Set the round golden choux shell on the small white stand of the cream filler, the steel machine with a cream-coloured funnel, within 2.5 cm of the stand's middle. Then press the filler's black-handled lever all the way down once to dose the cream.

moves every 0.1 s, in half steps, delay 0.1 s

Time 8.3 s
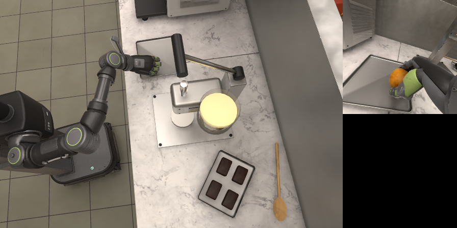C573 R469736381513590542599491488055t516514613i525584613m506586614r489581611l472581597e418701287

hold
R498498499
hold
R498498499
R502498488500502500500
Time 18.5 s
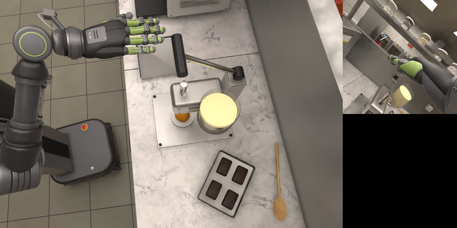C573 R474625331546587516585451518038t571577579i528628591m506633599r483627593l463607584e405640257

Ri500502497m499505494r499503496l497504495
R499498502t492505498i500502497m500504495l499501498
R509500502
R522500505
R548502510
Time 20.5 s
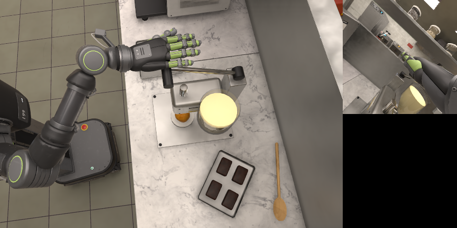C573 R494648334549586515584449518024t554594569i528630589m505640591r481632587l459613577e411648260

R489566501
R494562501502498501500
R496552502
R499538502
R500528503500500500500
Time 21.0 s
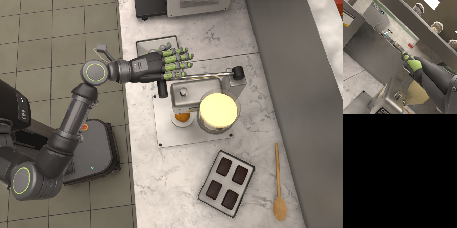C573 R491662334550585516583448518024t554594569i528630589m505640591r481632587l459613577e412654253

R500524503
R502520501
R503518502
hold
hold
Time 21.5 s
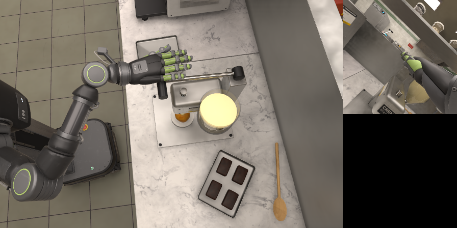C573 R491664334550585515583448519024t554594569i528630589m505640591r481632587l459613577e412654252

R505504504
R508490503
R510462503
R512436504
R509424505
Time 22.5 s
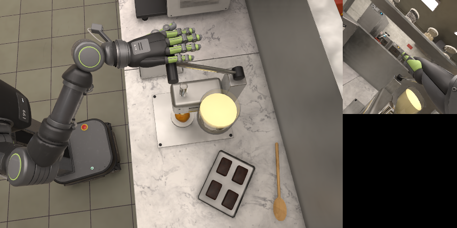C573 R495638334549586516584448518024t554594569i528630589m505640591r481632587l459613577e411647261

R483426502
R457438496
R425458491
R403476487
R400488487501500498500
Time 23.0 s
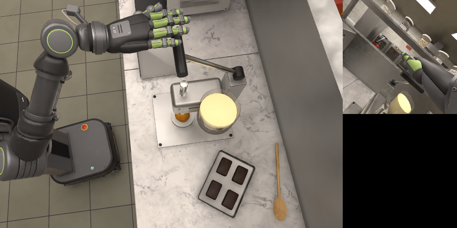C573 R484623333550585516583448518024t554594569i528630589m505640591r481632587l459613577e407640264

R412492492501500498500
R438496494
R460498499
R482500501499500502500
hold
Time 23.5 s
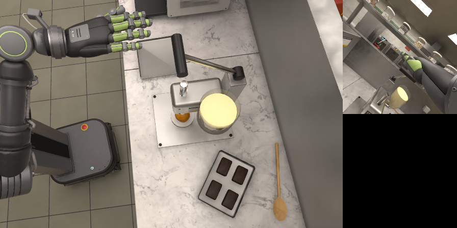C573 R467621331551584517583446517024t554594569i528630589m505640591r481632587l459613577e402638254

hold
hold
hold
hold
hold
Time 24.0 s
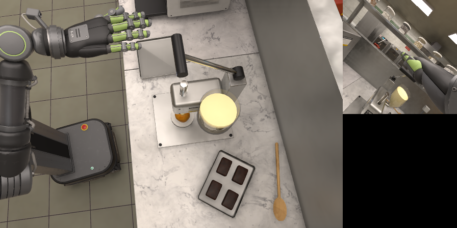C573 R467621330551585516583447518024t554594569i528630589m505640591r481632587l459613577e402638254

hold
hold
hold
hold
hold
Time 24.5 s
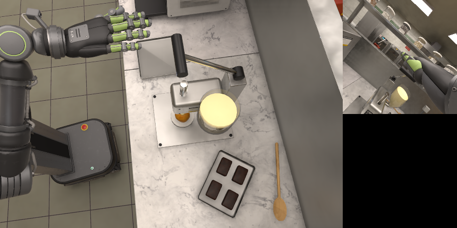C573 R467621330551585516583447518024t554594569i528630589m505640591r481632587l459613577e402638254

done
